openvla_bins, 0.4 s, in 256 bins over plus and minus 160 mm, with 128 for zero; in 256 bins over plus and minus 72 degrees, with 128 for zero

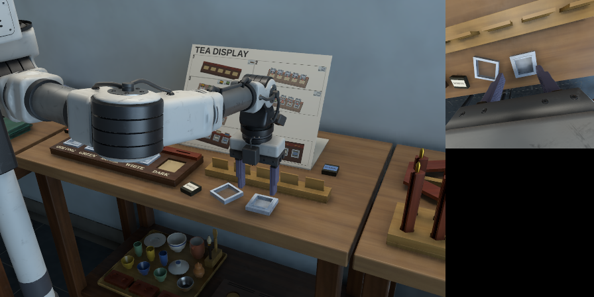R 78 83 970, 4 89 46, 89 18 -41, 66. Base. Camera 1377, -4 -89 -46

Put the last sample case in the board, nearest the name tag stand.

133 137 129 128 128 129 153 128 128 128
